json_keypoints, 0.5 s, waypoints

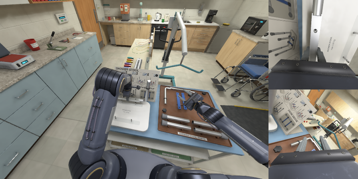R 562 -258 222, 86 45 -24, 48 -54 69, 46. L 545 156 98, -1 0 -100, -100 2 1, 25. Base. Camera 53 13 728, 69 12 -71, 18 -98 0
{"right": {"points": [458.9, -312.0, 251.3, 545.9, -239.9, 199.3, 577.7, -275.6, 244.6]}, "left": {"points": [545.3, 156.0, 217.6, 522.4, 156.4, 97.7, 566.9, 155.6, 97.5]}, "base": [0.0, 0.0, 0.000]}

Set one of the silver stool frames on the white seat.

{"right": {"points": [540.4, -408.2, 247.5, 635.0, -360.0, 182.6, 657.4, -417.2, 206.1]}, "left": {"points": [545.4, 155.9, 219.0, 534.8, 156.0, 99.1, 554.8, 155.6, 99.0]}}
